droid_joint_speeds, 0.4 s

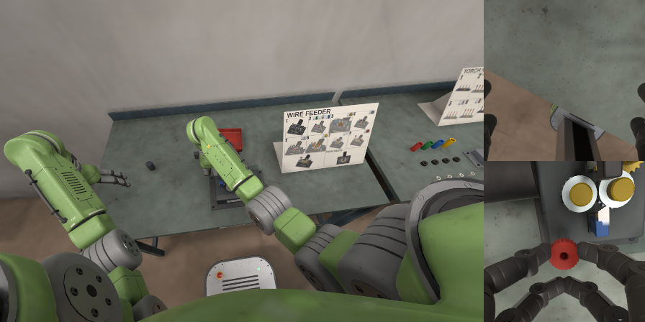R joints -31 10 44 49 133 129 -10, 503 55 128, 0 -1 -100, -99 10 0, 18, tips 18 -17 145, 18 17 145, -18 4 146, -18 -5 146. L joints 34 -20 83 50 119 149 -156, 418 423 219, 0 0 -100, 49 -87 0, 126, tips 18 74 147, 18 -74 147, -18 -74 147, -18 74 147. Torso joints 848. Base. Head -8 58. Camera 101 -9 830, 52 -7 -85, -14 -99 0

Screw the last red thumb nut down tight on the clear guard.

[0.03, 0.12, -0.18, 0.07, -0.04, 0.07, 0.97, 0.97, 0.000, 0.000, 0.000, 0.000, 0.000, 0.000, 0.000, 0.000, 0.000, 0.000, 0.000, 0.000, 0.00, 0.00, 0.00, 0.00, 0.00, 0.00, 0.00, 0.00, 0.000, 0.000, 0.000, 0.000, 0.000, 0.000, 0.000, 0.000, 0.000, 0.000, 0.000, 0.000, 0.000, 0.000, 0.000, 0.000, 0.00, 0.00]
